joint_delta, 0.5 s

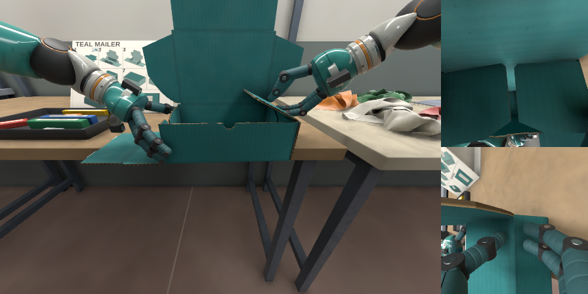R joints 58 67 -31 107 -86 47 -46, 563 -141 886, 37 72 -59, 5 -65 -76, 20, tips 0 -19 145, 12 18 147, -12 18 147. L joints 84 73 -77 102 -43 34 9, 507 97 834, 7 -81 -58, 99 0 13, 126, tips 0 92 134, 12 -91 136, -12 -91 135. Torso joints 406. Base. Head 0 28. Camera 190 0 962, 88 0 -47, 0 -100 0

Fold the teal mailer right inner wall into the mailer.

R676468348591166714738502t500498501i500500500m500500499 L502498499499498500500499t500499501i500502501m500500501 B500500500
